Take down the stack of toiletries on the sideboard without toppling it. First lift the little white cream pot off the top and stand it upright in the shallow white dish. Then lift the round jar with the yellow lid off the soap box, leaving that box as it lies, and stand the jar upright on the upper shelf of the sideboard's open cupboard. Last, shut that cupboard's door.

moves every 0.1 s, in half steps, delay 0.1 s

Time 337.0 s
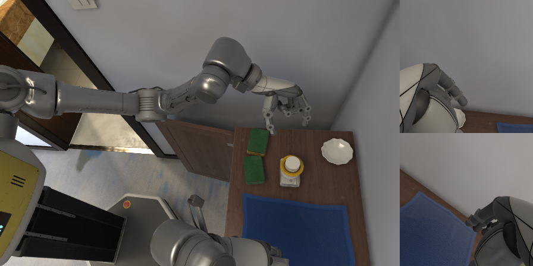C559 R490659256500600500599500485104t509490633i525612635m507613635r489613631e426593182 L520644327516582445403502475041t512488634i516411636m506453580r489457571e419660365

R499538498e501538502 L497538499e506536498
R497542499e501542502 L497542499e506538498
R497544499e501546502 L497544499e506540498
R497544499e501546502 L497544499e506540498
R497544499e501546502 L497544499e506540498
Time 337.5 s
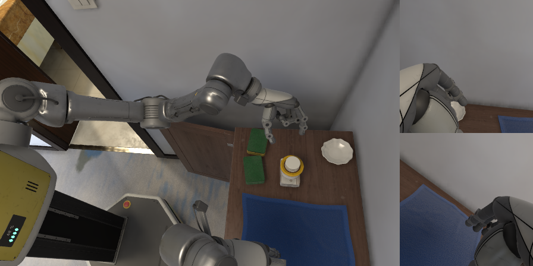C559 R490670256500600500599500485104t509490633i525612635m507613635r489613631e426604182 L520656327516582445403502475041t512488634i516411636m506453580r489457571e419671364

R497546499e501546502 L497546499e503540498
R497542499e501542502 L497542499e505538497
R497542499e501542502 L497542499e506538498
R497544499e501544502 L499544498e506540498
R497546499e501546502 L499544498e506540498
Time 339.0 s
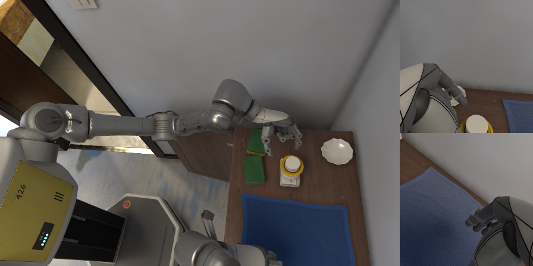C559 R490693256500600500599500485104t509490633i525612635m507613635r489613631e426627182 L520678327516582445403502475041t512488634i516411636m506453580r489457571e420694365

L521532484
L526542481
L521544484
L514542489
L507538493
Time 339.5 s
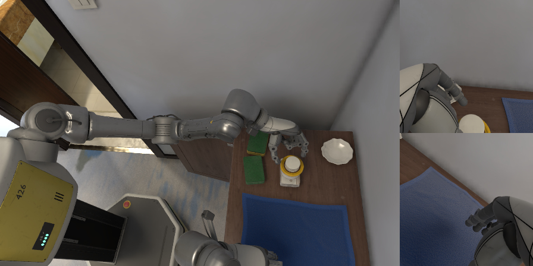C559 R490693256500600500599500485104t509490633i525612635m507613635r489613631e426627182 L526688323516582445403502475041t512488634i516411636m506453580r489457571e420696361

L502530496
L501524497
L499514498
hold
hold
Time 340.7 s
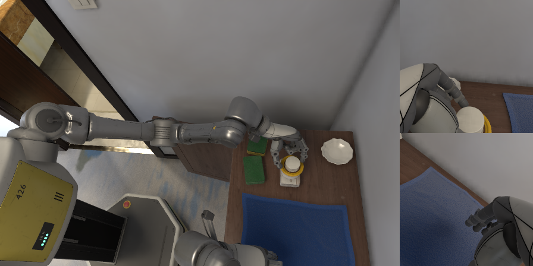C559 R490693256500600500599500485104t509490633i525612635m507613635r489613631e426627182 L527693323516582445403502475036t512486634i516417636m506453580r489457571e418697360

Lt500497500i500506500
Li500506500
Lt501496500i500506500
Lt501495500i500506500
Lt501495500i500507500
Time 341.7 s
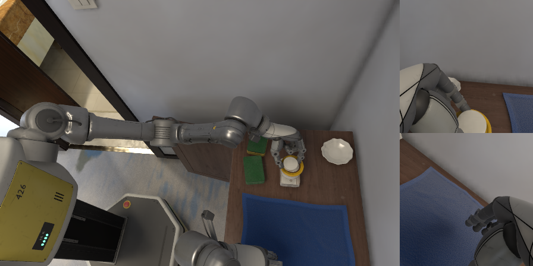C559 R490693256500600500599500485104t509490633i525612635m507613635r489613631e426627182 L527693323516582445403502475025t513481634i516429635m507453577r489457569e418697360

L500480500500498500500t501483497m500500497r500500497
L507464503500494500500t501484497m500500497r500500497
R497500499 L531464511500488500500t501484498m500500497r500499497
L557476523500486500500t501484498m500500497r500499497
L580492532502484499500t501484498m500500497r500499497
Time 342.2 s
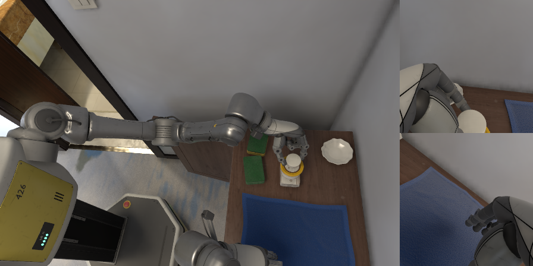C559 R490692256500600500599500485104t509490633i525612635m507613635r489613631e426627182 L530687324518582445404502471024t513481634i516428635m507453573r489456565e422694359

L592504536502484499500t501484497m500500497r500499497
L595510537502484499500t501484497m500499497
L593512538502482499500t501484497r500499498
L586522535502482499500t501484497m500499498r500499499
L576532530501482497500t501484497
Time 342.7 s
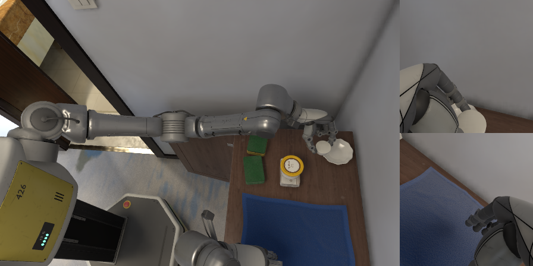C559 R490693256500600500599500485104t509490633i525612635m507613635r489613631e426627182 L554688333525582449409501458025t513481634i516428635m507452569r489455561e435679355

L554548522501482497500t501484498r500499500
L533558515502484499500t500484498
L513560506502488499500t500484498
L503554501501490497500t500484497
L497546499502492499500t500484497
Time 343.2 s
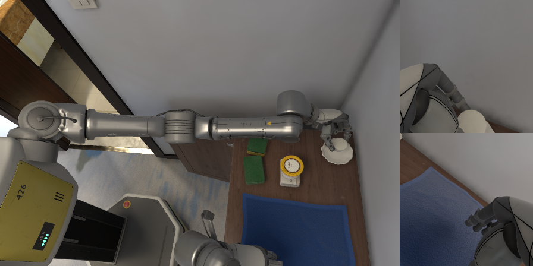C559 R490693256500600500599500485104t509490633i525612635m507613635r489613631e426627182 L567701339531582453416501446025t513481634i516428635m507451567r489453560e441671347

L497534499502494499500t500484497
L496520498t500484497
Lt500484497
Lt500484497
Lt500484497
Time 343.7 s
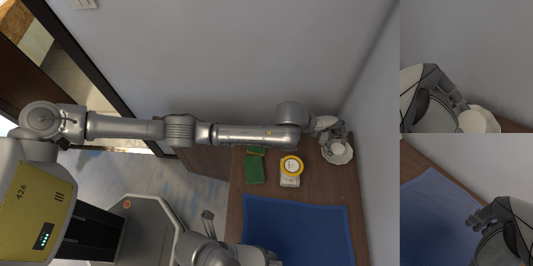C559 R490693256500600500599500485104t509490633i525612635m507613635r489613631e426627182 L568707339534582454418502443025t513481634i516428635m507451567r489453560e440672346

Lt500484497
Lt500484497
Lt500484497
L494498499t500484497
Lt500484497
Lt500484497
L497498499t500484497
Lt500484497
L497500499t500484497
L497504499t500484497
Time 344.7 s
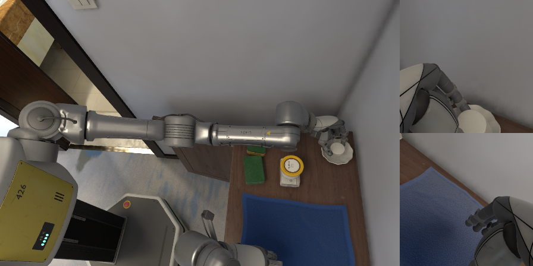C559 R490693256500600500599500485104t509490633i525612635m507613635r489613631e426627182 L567707339534582454418502443025t513481634i516428635m507451567r489453560e440672346

L498508501t500484497
L498510501t500484497
L498508501t500484497
L497508499t500484497
L498508501t500484497
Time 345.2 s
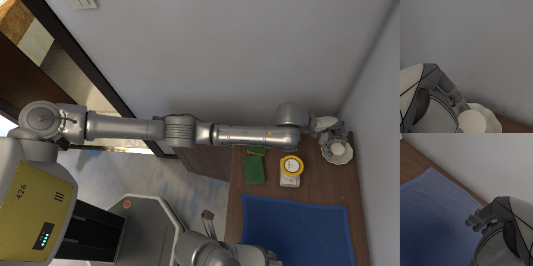C559 R490693256500600500599500485104t509490633i525612635m507613635r489613631e426627182 L568709339534582454418502443025t513481634i516428635m507451567r489453560e441671345

L498510501t500484497
L498510501t499484497
L497508499t499484497
L496506500t499484497
L496508500t499484497
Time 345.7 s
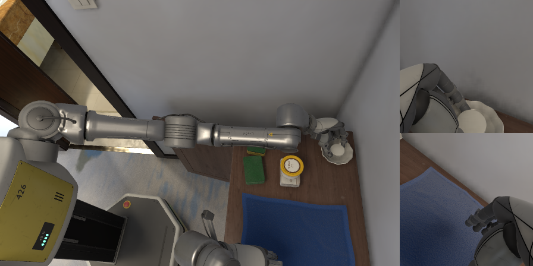C559 R490693256500600500599500485104t509490633i525612635m507613635r489613631e426627182 L569712339534582454418502443025t513481634i516428635m507451567r489453560e441670345

L498508501t499484497
L497506499t499484497
L494506499t499484497
L494508499t499484497
L494510499t499485497
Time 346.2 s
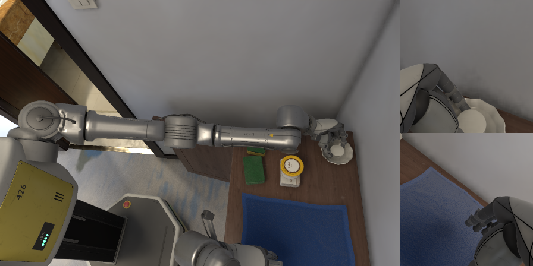C559 R490692256500600500599500485104t509490633i525612635m507613635r489613631e426627182 L569713339534582454418502443025t513480634i516428636m507451567r489453560e442669344

L494512499t499485498
L496500500t499485498
Lt499485498
Lt499484497
Lt499484497
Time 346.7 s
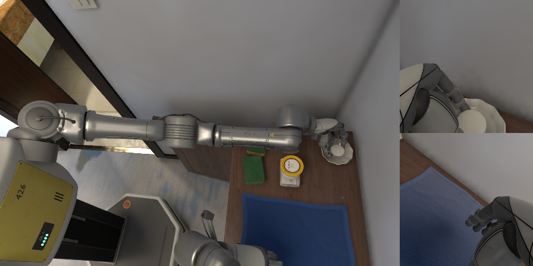C559 R490693256500600500599500485104t509490633i525612635m507613635r489613631e426627182 L569713340533582454418502443025t513481634i516428635m507451567r489453560e442668344

Lt499484497
Lt499484497
Lt499488498i502512497
L494500499t500496499i501504499
Lt500501500i500499500
hold
Lt500501500
Lt500502500i500500499
Lt499504500i500498500
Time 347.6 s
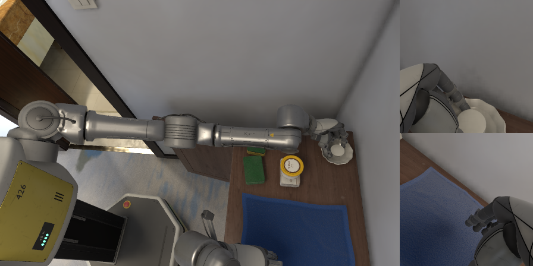C559 R490692256500600500599500485104t509490633i525612635m507613635r489613631e426627182 L569713340534582454418502443027t513482634i516426636m507451567r489453560e442669344

Lt499507500i500492500m500501504r500501503
Li500489500m500501506r500501505
Lt499507500i500492500m500500506r500501506
Li500493500m500500507r500501506
Li499493500m500500506r500501505
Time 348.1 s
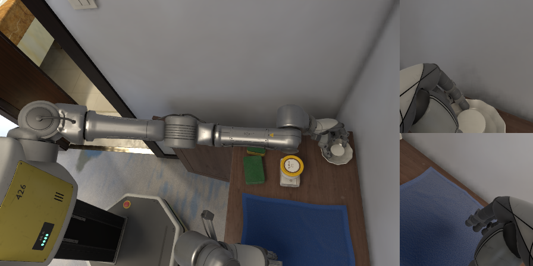C559 R490692256500600500599500485104t509490633i525612635m507613635r489613631e426627182 L569713339534582454418502443031t513484634i517421635m507452574r489455566e442669344

Lt499507500i499492500m500501505r500502504
Lt499507501
Li499491501
Lt499507501i499491501m500500501r500500501
L494500499t499502500i499493501
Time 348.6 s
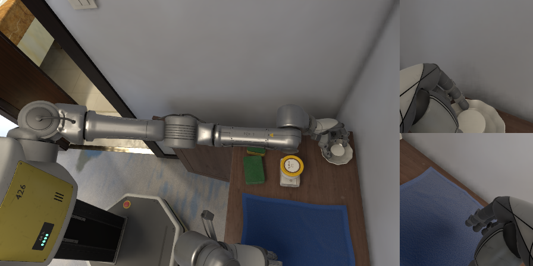C559 R490692256500600500599500485104t509490633i525612635m507613635r489613631e426627182 L569713339534582454418502443032t513484634i517420635m507453579r489457571e442669344

L494488499503498501500t500497499i499500500
L496470500506498501500t501491499i501507499m500500498r500500498
L497442499507500500500t501485498i502514498m500500496r500500497
L493418497510500501500t500500501i500497500m500500501r500500501
L482404490514498503500t499505501i499492501m500500502r500500502
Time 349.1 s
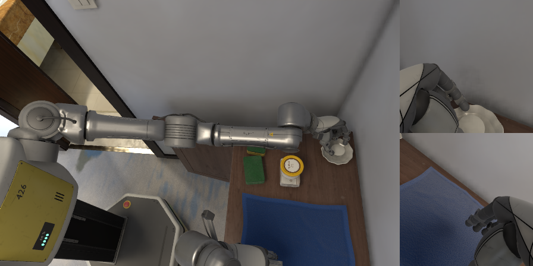C559 R490693256500600500599500485104t509490633i525612635m507613635r489613631e426627182 L569707340533584457418503442021t514477633i517425634m507453578r489456570e442669345

L468406483517498504500
L443424470519498504500
L419450462519498504500
L403476455518498503500
L400490454517500504500
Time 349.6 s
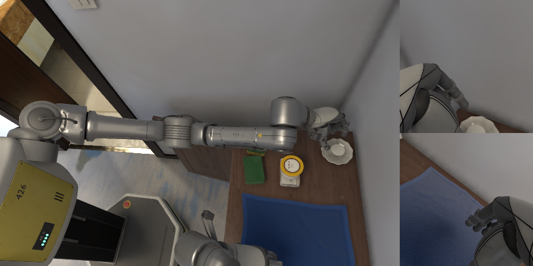C559 R490693256500600500599500485104t509490633i525612635m507613635r489613631e426627182 L558686335532590471420510441030t513481634i516417635m507453580r489456572e438676347

L402500453515500505500e465550496
L406500456513498506500
L413502460513498506500
L425502464510500505500
L441502471509500504500
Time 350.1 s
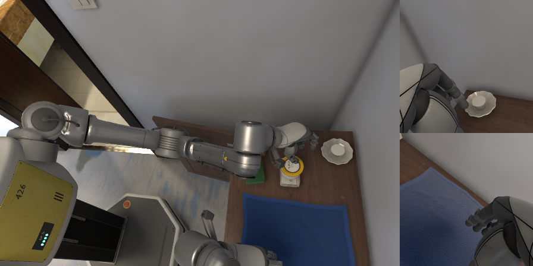C559 R490692256500600500599500485104t509490633i525612635m507613635r489613631e426627182 L531685324531594485421517442030t513481634i516417635m507453580r489456572e426692345

L456500478507500503500
L474502488
hold
hold
hold
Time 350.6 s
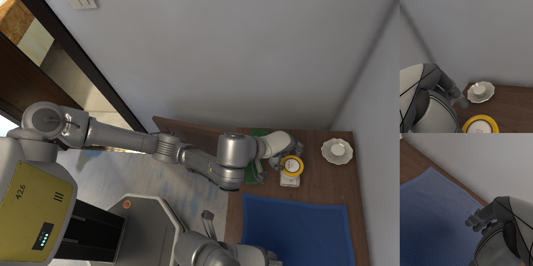C559 R490692256500600500599500485104t509490633i525612635m507613635r489613631e426627182 L524685321530595489421518442030t513481634i516417635m507453580r489456572e424694344

hold
L497500499
Lt500501500i500498500m500500501
Lt499507501i502492502m499499511r500501505
Lt498514501i504483501m498486535r499498528
Lt496522500i507476500m499454551r499477552
Li506483499m500440541r498438552
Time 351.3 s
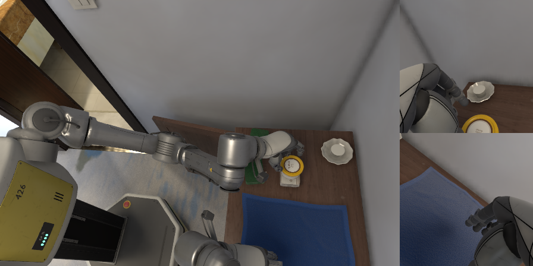C559 R490693256500600500599500485104t509490633i525612635m507613635r489613631e426627182 L524685321529595488420517442042t512488635i518408637m506452595r489458581e425694343

Lt498514498i504491499m502450518r501439530
Lt499507498i502496499r501460507
Li501497499m501491499r501484498
Lr500491499
L503512501t501496500i500502500m500503500r500499499
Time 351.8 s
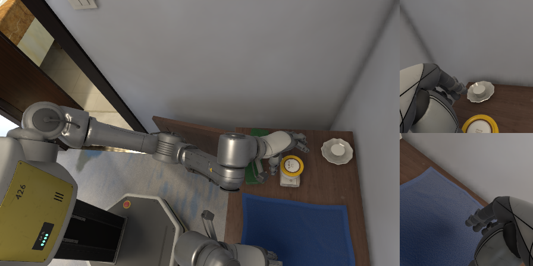C559 R490693256500600500599500485104t509490633i525612635m507613635r489613631e426627182 L524685320529595488420517442104t509509633i525389635m507389635r489393632e425694343

L513532501503502501500t500496501i500499500m500502500
L515550502t500491502i500501501m500503501
L513558501t500499500i500498499m500502500
L507556500t500499500i500498499m500501500
L500548500t500495500i500501500m500503500e488512507
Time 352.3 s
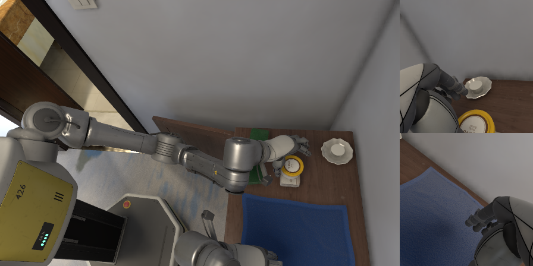C559 R490693256500600500599500485104t509490633i525612635m507613635r489613631e426627182 L527694321528595489420518443095t510503635i524392636m507391636r489392631e423696344

L497538499t500501500i501500500m500501500
L498530501t500503499i500502500m499500500
L498522501m500499500
hold
hold
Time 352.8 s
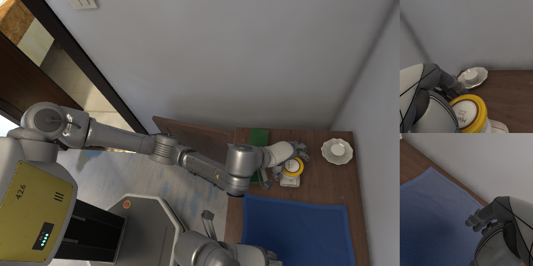C559 R490693256500600500599500485104t509490633i525612635m507613635r489613631e426627182 L527704321529595489420518443096t509505634i525393635m506393635r489392631e419699345

hold
Lt501495500i500503500m500503500r500504500
Lt501494501i500505500m500505500r500505500
Lt501494500i500505500r500506500
Lt501494500i500504500m500505500r500506500
Li500505500m500505500r500506500
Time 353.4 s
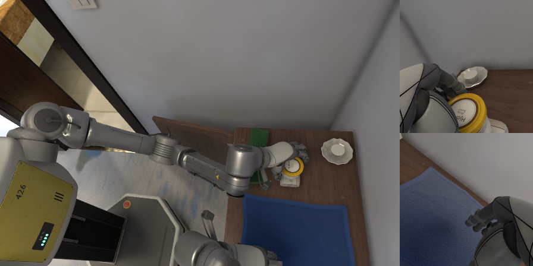C559 R490693256500600500599500485104t509490633i525612635m507613635r489613631e426627182 L527704321529595489420518443084t511498634i524399635m507398635r489399631e419699345

Lt501495500i500505500m500505500r500506500
Lt501494500i500505500m500505500r500505500
Li500505500m500505500r500505500
Lt501495500i500505500m500505500r500505500
Lt501495500i500505500m500505500r500505500
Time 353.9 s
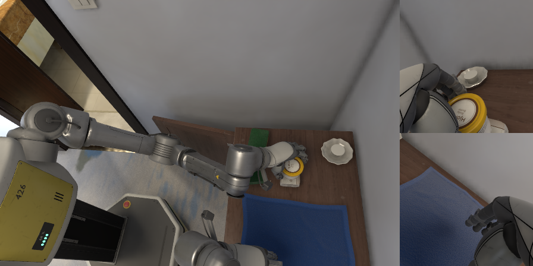C559 R490693256500600500599500485104t509490633i525612635m507613635r489613631e426627182 L527704321529595489420518443070t512491634i524406635m507405635r489407631e419699345

Lt501495500i500505500m500505500r500505500
Lt501495500i500499500m500505500r500505500
Lt500501500m500505500r500505500
Lm500505500r500505500
Lt500495500i500504500m500501500r500501500
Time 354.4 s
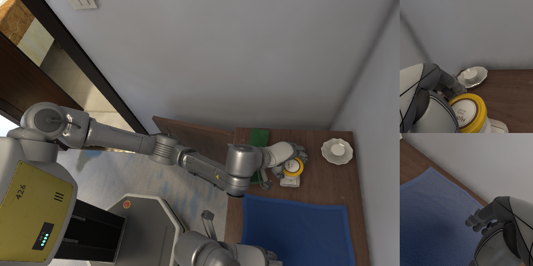C559 R490693256500600500599500485104t509490633i525612635m507613635r489613631e426627182 L527704321529595489420518443063t512489634i524407635m506412636r489416631e419699345

Lt501485499i500509500m500502499
Lt502476497i500513499m500504499
Lt501477497m500506499
L497488499500502500500t501477497i499512499m500508499r500501500
L497464499500504500500t501477496i499512499r500502500
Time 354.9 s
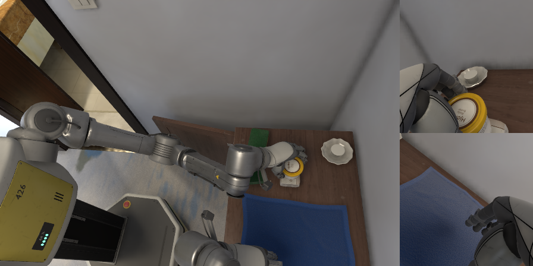C559 R490693256500600500599500485104t509490633i525612635m507613635r489613631e426627182 L527703321528595489420518443058t513485634i525411635m507412635r489415631e419699345

L479448497499508498500t501477496m500509498
L448444493500512500500t501477496
L418460490500514500500t501477496
L400480488500514500500t501477497e460534518
L389500485500514500500t501477497e448542519
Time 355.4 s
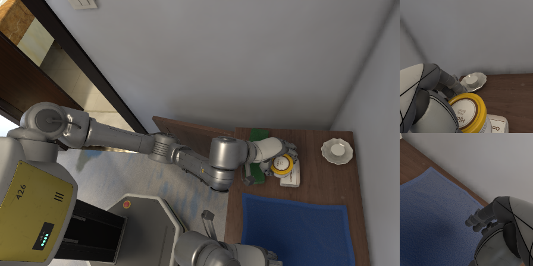C559 R490692256500600500599500485104t509490633i525612635m507613635r489613631e426627182 L516692319528595486415518451057t513485634i525412635m507412635r489417631e418701347

L386504485501514502500t501477497e443542515
L385504483499514503500t502477496i499510500e443538510
L385502483499514503500t502477496m500508499
L385504483499516503500t502477496
L385504483499516503500t502477496
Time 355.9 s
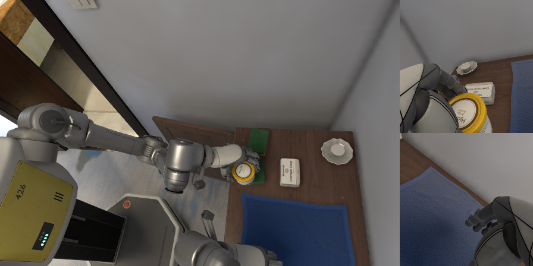C559 R490692256500600500599500485104t509490633i525612635m507613635r489613631e426627182 L486693315526595483409518462057t513485634i525411635m507412635r489417631e402712351

L385508483499514503500t502477496i499511499
L387514482501514502500t502477496e438526511
L393530480501516502500t502477496
L404552480499518503500t502477496
L423576480499520503500t502477496
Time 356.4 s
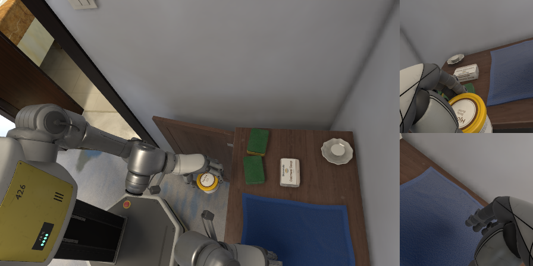C559 R490692256500600500599500485104t509490633i525612635m507613635r489613631e426627182 L458697310524595480405518475057t513485634i525412635m507412635r489417631e384720353

L447594479499518503500t502477496
L468606480498516501500t502477496e404506547
L484612482498516501500t502477496
L492616484500516500500t502477496
L496614483500514500500t502477496
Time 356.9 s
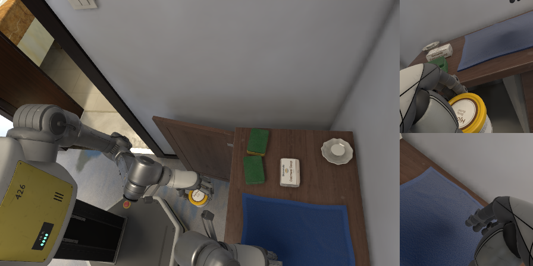C559 R490692256500600500599500485104t509490633i525612635m507613635r489613631e426627182 L448723305519595476402517490057t513485634i525412635m507412635r489417631e357723363

L496614483497514499500t502477496m499508499e460494523
L496614483497514499500t502477496e470494519
L495614484500514500500t502477496e480496513
L495610484500512500500t502477496e489498505
L498602485499512498500t502477496
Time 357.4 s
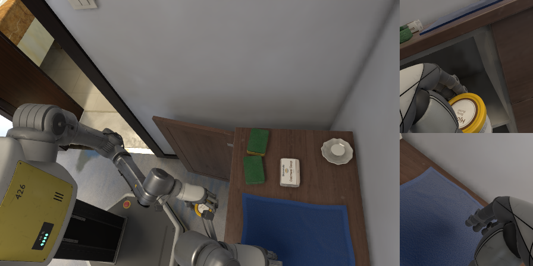C559 R490693256500600500599500485104t509490633i525612635m507613635r489613631e426627182 L447755300515595474401517503057t513485634i525412635m506412635r489417631e346722369

L497590488499510498500t502477496
L498574489500508500500t502477496
L497558492500506500500t502477496
L498538494500504500500t502477496
Lt502477496
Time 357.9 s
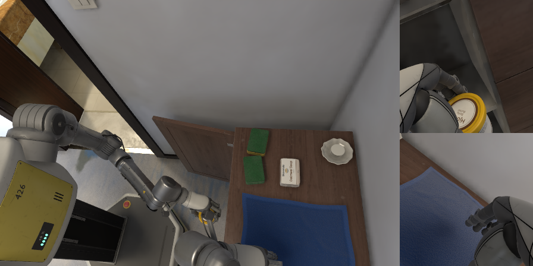C559 R490693256500600500599500485104t509490633i525612635m507613635r489613631e426627182 L447772297514595473402517510057t513485634i525412635m506412635r489417631e345722367

Lt502477496
L498500501t502477496
Lt502477496
L506510498t502477496
L521526496t502477496m500508499
L539546494499502498500t502477496
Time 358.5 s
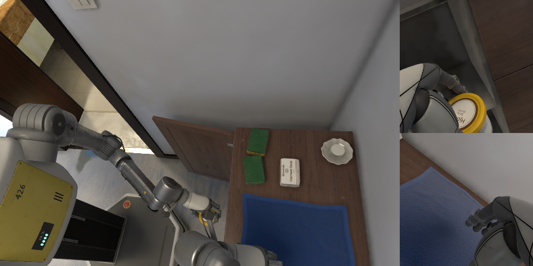C559 R490692256500600500599500485104t509490633i525612635m507613635r489613631e426627182 L448774297513595473402517510057t513485634i525412635m506412635r489417631e347723365

L555562493t501477496
L567568490t501477496e566506463
L580566487t501477496e580504454
L585556489t501477496e586500453
L587542488t501477496
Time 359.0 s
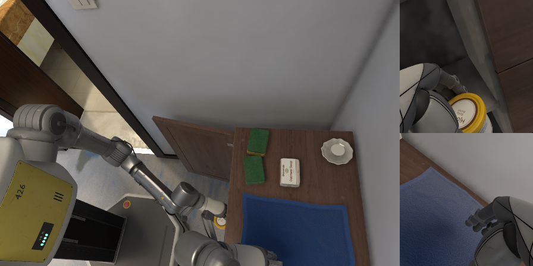C559 R490692256500600500599500485104t509490633i525612635m507613635r489613631e426627182 L463789295514595472402517511057t513485634i525412635m507412635r489417631e360724357

L587528488t501477496
L581516489t501477496
L572508490t501477496
L564506493t501477496
L554510492t501477496
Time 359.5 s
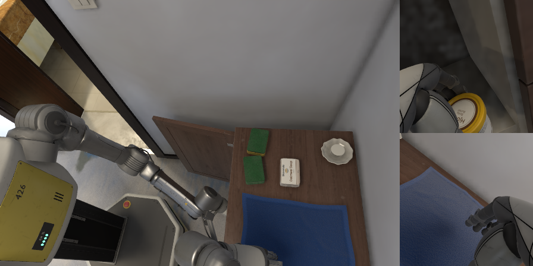C559 R490693256500600500599500485104t509490633i525612635m507613635r489613631e426627182 L484796292514595472402517511057t513485634i525412635m507412635r489417631e380722346

L543516494t501477496
L531518497t501477496
L519518497t501477496
L509514499t501477496
L502508499t501477496
